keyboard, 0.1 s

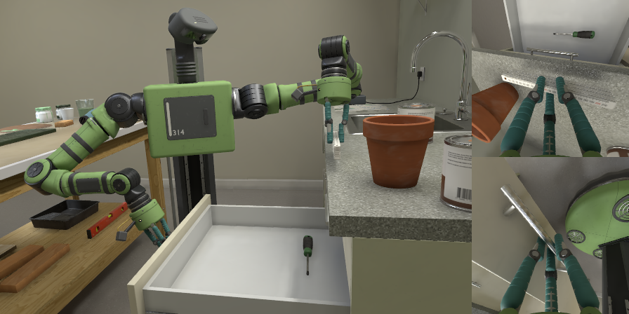R -216 487 950, 46 88 -11, -86 47 19, 18. L 235 183 908, -8 94 -32, -31 28 91, 22. Camera 515, -1 23 97, 100 6 0

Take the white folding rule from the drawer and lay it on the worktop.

R> x18 L> d7 f6 x22
